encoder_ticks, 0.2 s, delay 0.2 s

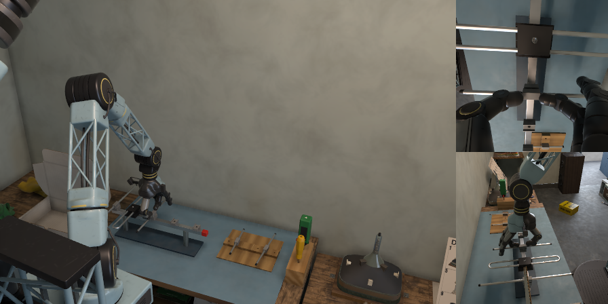R joints -37 37 -21 112 22 34 -4, 637 214 919, 2 0 -100, 99 11 2, 27, tips 0 -27 156, 30 94 176, 0 23 159, -30 97 176. Torso joints 538. Camera -643 -759 2048, 79 39 -47, 45 -89 2
1629,2473,1814,3318,2293,2431,2000,27,0,-27,156,30,94,176,0,23,159,-30,97,176,538

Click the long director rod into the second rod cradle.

1626,2468,1812,3321,2289,2431,2004,11,0,-18,154,30,94,176,0,9,154,-30,97,176,537
